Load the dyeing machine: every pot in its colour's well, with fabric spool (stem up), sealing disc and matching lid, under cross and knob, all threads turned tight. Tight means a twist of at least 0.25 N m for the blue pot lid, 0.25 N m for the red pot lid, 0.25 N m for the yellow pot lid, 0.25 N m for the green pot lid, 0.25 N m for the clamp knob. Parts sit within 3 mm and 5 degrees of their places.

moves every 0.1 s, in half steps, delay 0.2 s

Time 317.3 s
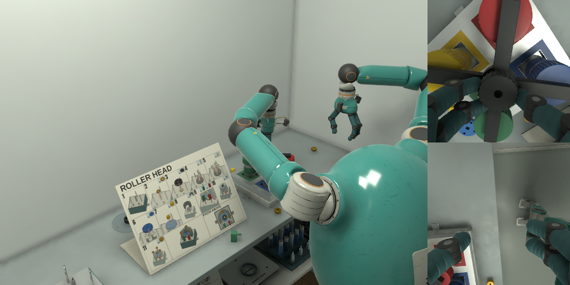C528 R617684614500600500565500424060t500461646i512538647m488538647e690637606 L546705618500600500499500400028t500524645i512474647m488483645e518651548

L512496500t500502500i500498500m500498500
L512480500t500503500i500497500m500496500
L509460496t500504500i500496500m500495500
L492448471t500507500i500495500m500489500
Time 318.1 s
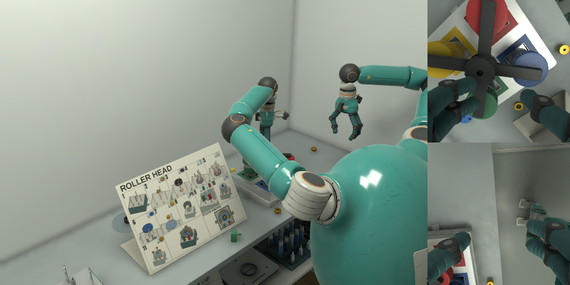C528 R617684614500600500564500424060t500461646i512538647m488538647e690637606 L541693607500600501500501400048t500533646i512468647m488469646e508644540

L451466413498492499500t500520500i500479500m500479500
L451464413498492499500
L450464414498494499500i500494499
L450466414498494499500
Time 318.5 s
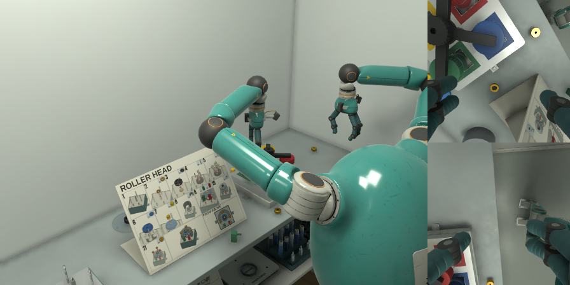C528 R617684614500600500565500424060t500461646i512538647m488538647e690637606 L530686589500600501505501400095t500557646i512444647m488445647e493640524

L450466414497494501500
L449466416497494501500
L452466418498494499500e473482415
L461472433498494499500
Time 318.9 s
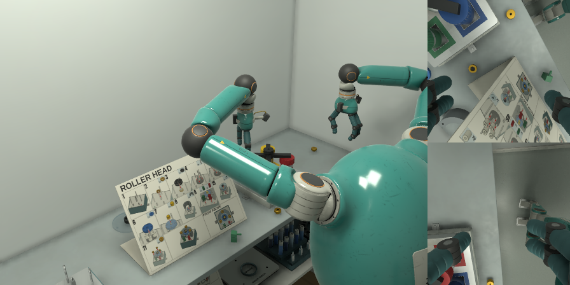C528 R617684614500600500565500424060t500461646i512538647m488538647e690637606 L519678570500600501510501400099t500559646i512442647m488443647e483637506

L473480453
L486494477497498501500
hold
hold
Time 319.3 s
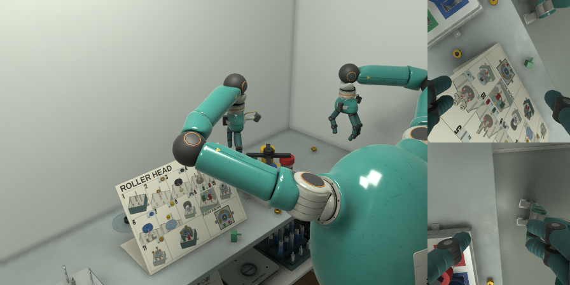C528 R617684614500600500564500424060t500461646i512538647m488538647e690637606 L513674559500600500512500401099t500559646i512442647m488443647e480635494

L500500500
hold
hold
hold
